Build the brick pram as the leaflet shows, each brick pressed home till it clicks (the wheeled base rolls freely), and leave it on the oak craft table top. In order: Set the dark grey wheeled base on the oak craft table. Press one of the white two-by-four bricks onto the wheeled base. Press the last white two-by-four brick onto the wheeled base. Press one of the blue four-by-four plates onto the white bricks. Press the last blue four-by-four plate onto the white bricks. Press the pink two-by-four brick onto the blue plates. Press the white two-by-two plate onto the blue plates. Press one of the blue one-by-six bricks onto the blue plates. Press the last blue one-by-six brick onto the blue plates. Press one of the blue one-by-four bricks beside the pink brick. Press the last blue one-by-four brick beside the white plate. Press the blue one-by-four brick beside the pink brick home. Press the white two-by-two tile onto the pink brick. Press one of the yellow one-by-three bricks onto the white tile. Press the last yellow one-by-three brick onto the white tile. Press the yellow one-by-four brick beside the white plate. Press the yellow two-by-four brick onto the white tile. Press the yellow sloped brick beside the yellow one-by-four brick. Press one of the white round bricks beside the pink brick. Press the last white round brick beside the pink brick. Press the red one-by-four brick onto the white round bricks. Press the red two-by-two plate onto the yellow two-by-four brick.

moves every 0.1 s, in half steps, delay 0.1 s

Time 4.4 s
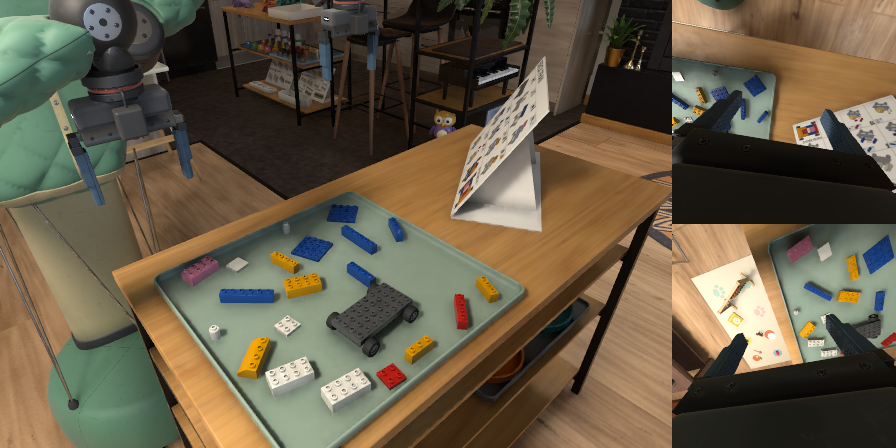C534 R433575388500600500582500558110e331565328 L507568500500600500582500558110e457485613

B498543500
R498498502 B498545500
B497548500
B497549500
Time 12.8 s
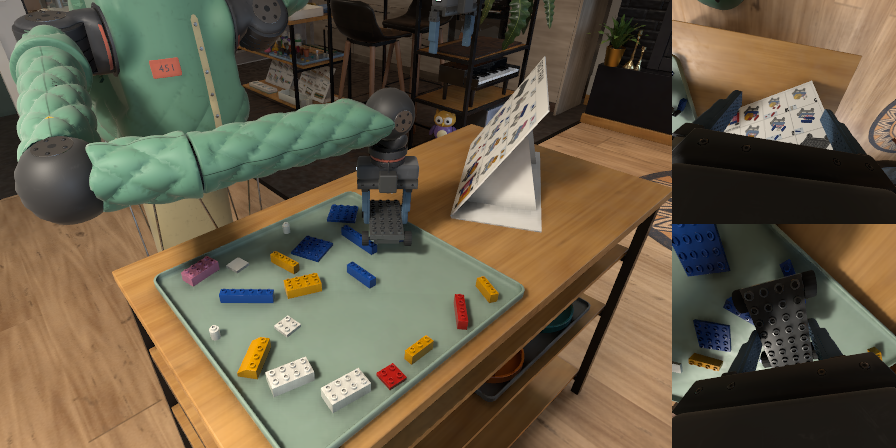C534 R522624439500600500600500499063e406568384 L571568550500600500582500558110e522486664

R514500598500462500500
R515500602502462500500
R517498602502462500500
R516498598500462500500
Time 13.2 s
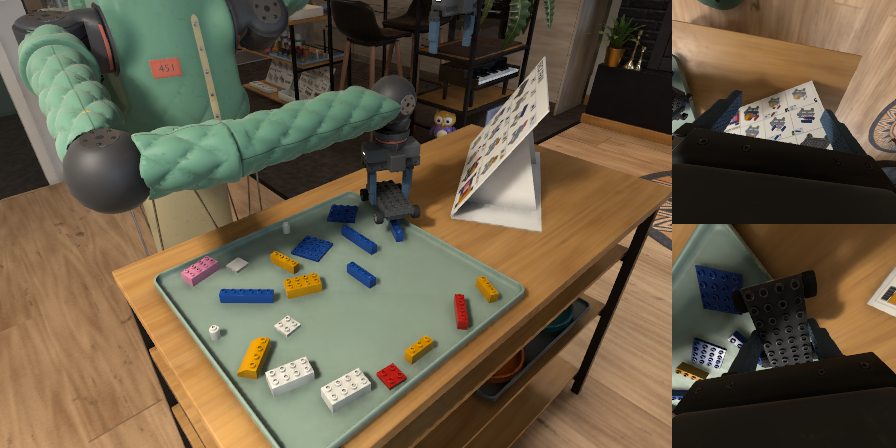C534 R525624460500600500596500528063e418569391 L571568550500600500582500558110e522486664

R514500598500462500500
R513504600500462498500
R514510594500462498500
R511526568500472500500
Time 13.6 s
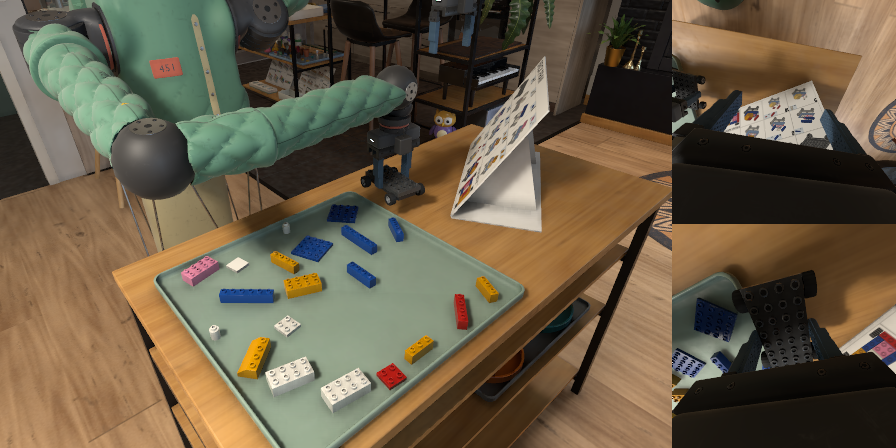C534 R529625482500600500584500554063e430569400 L571568550500600500582500558110e522485664

R504540539500482500500
R498540516
R498530504
R498514500
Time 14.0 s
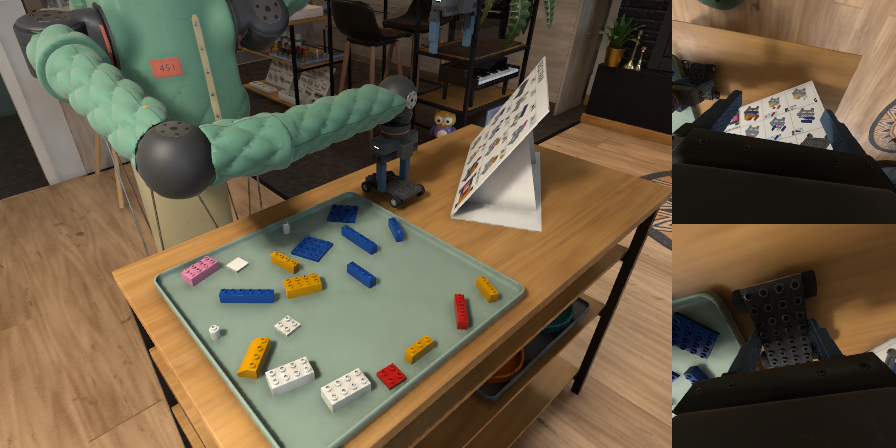C534 R530634489500600500578500563063e436572405 L571568550500600500582500558110e522485664

R498504502500498500500
hold
hold
hold
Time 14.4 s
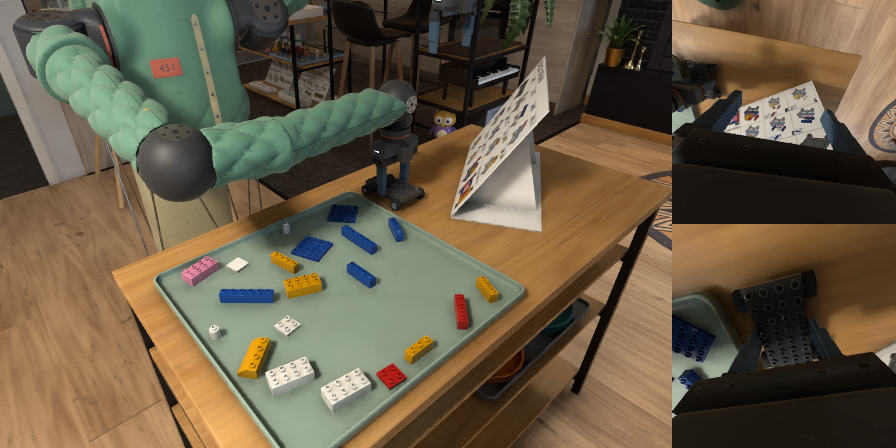C534 R530635489500600500577500564063e436573406 L571568550500600500582500558110e522485664

hold
hold
hold
hold
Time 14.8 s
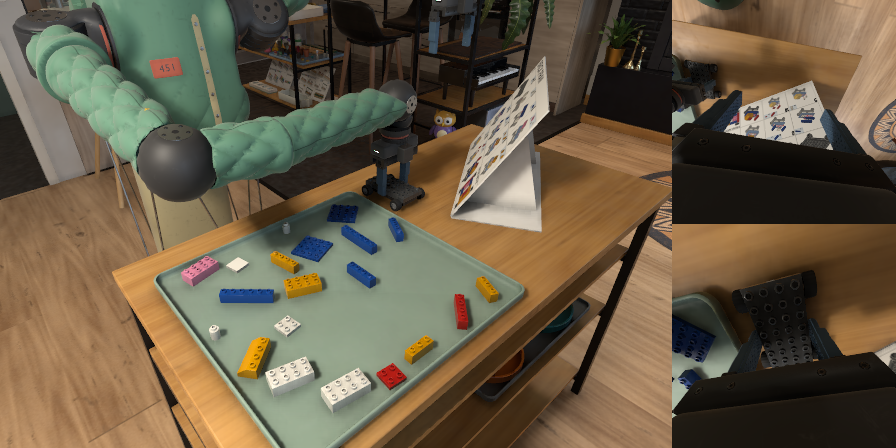C534 R531635489500600500577500564063e436573405 L571568550500600500582500558110e522486664

R496496500500500500514
R496496500500500500509
R498496500
hold
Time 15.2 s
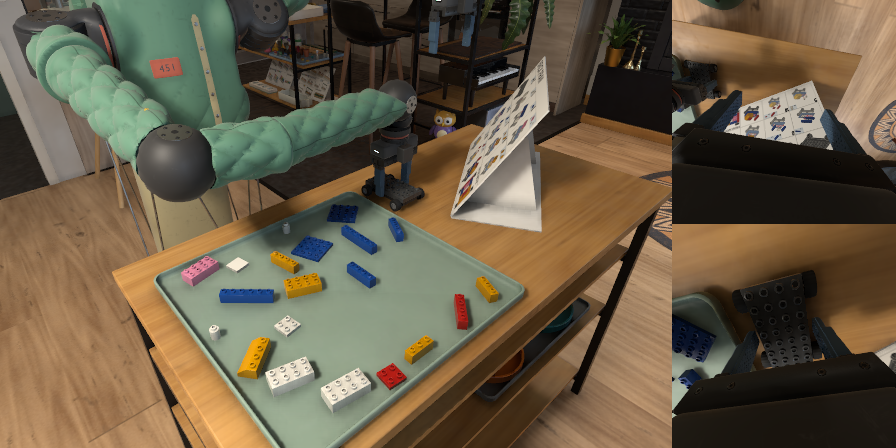C534 R530635489500600500577500564076e436573405 L571568550500600500582500558110e522486664

R498492500
R498474500
R495454493500504500500
R488452463500516500500
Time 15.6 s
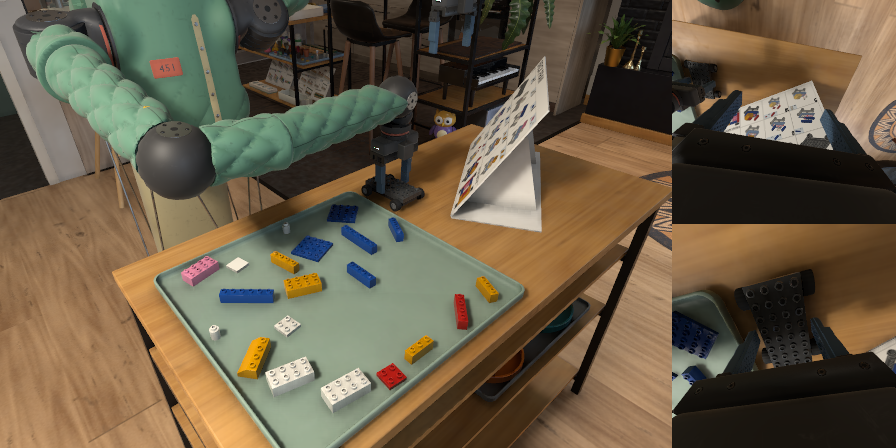C534 R530632489500600500577500564072e436572405 L571568550500600500582500558110e522486664

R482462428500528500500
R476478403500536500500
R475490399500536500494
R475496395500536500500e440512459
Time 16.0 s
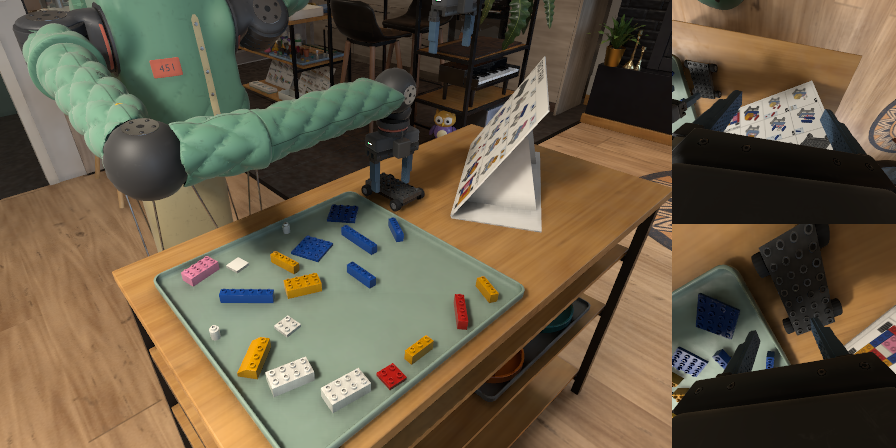C534 R527626473500600500589500546072e428568398 L571568550500600500582500558110e522485664

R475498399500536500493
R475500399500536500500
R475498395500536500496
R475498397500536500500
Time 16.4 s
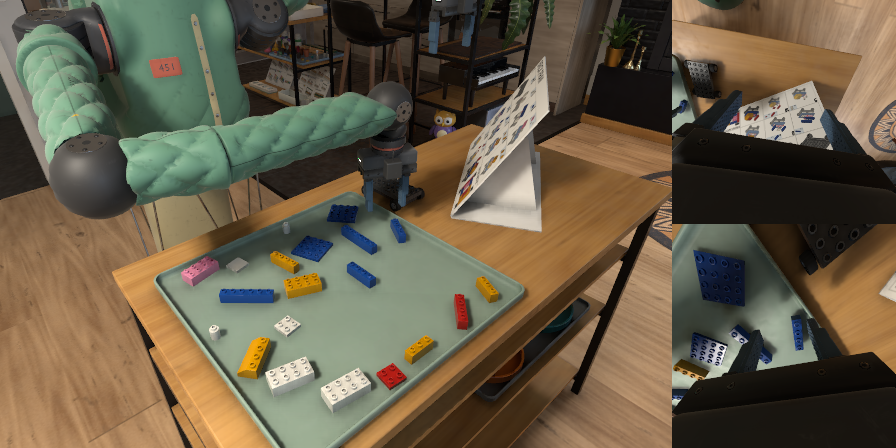C534 R522626451500600501598500521058e414569388 L571568550500600500582500558110e522485664

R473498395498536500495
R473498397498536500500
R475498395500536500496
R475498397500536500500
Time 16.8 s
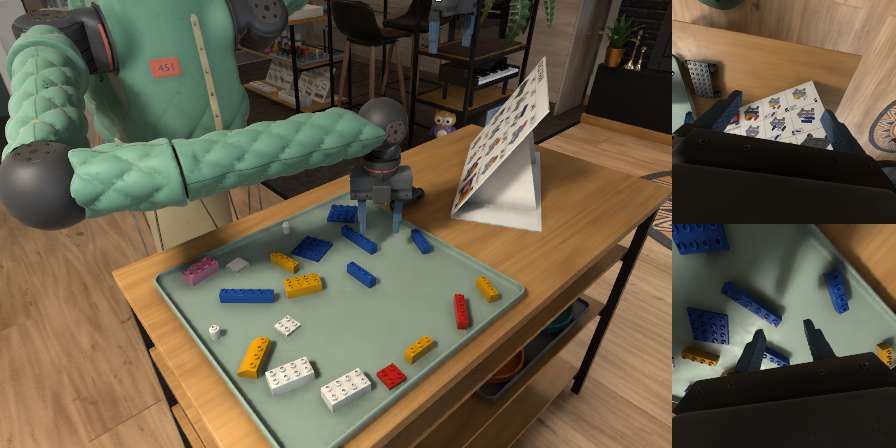C534 R517626428500600500600500494049e401569382 L571568550500600500582500558110e522485664

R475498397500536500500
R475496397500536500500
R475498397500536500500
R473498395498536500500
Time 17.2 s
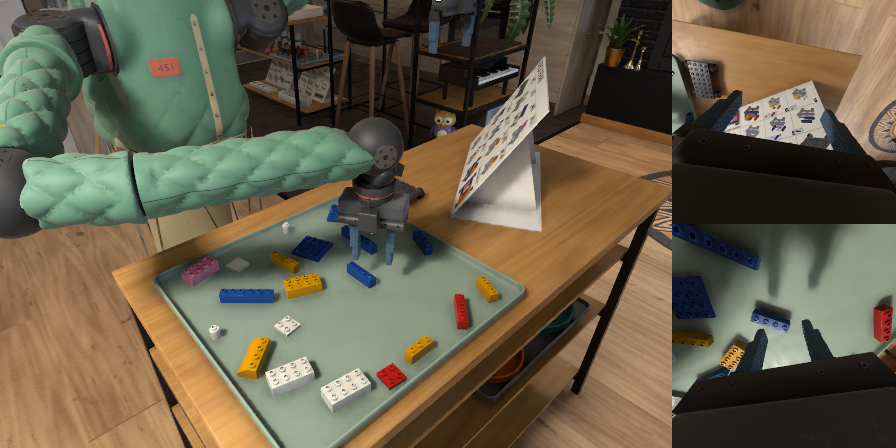C534 R512626406500600501595500468049e390569377 L571568550500600500582500558110e522485665

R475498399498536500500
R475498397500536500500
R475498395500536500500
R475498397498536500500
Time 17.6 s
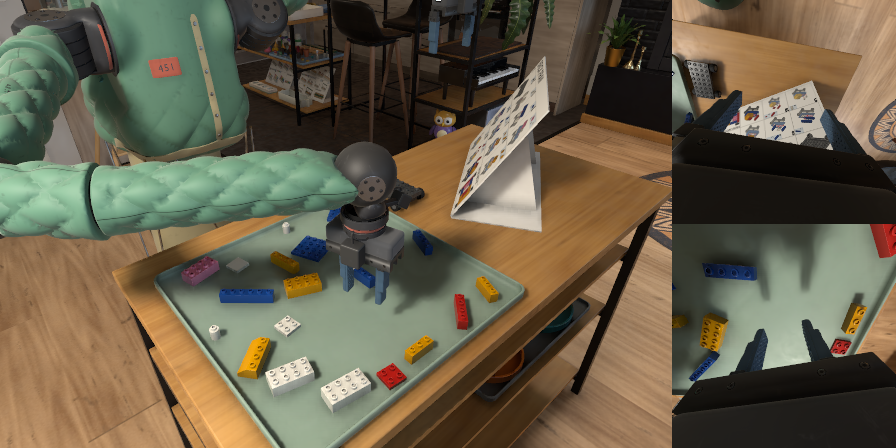C534 R507626383500600501583500444049e382568375 L571568550500600500582500558110e522485665

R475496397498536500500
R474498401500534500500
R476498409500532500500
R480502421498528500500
